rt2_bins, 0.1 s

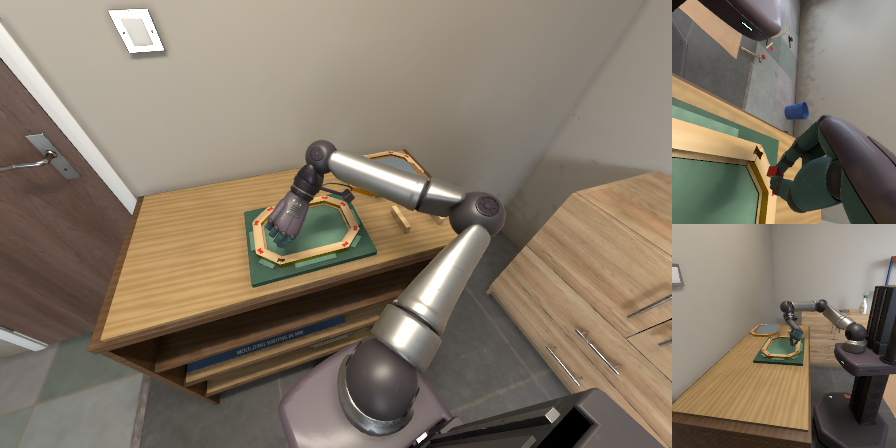R 440 33 98, 33 38 -87, -77 64 0, 0, tips 15 38 124, 16 56 125, 7 45 63, -10 42 56, -22 42 51. Base. Camera 11 113 603, 59 -34 -73, -49 -87 0

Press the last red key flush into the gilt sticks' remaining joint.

0 126 130 124 128 127 130 255 128 128 128 128 128 128 128 128 128 128 128 128 128 128 128 128 128 128
